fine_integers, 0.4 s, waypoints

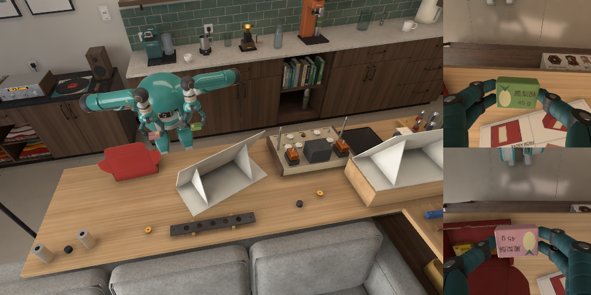R 484 -87 1029, 0 1 -100, 8 100 1, 54, tips 0 -36 145, 12 35 147, -12 35 147. L 481 134 1022, 13 0 -99, 14 99 2, 54, tips 0 35 145, 12 -35 147, -12 -35 146. Base. Camera 1568 16 1854, -71 16 -68, 28 96 -7
48431,-8732,102875,1298,31385,203,5352,0,-3558,14531,1151,3500,14666,-1151,3507,14658,48054,13400,102182,2159,29991,128,5353,0,3541,14524,1151,-3510,14654,-1152,-3534,14636,0,0,0

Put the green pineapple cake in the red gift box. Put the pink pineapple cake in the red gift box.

48368,-8723,102921,1297,31379,204,3856,0,-2678,14369,1152,2729,14564,-1152,2737,14557,47989,13412,102225,2159,29985,129,3858,0,2660,14361,1151,-2743,14553,-1151,-2766,14535,-505,-4258,46
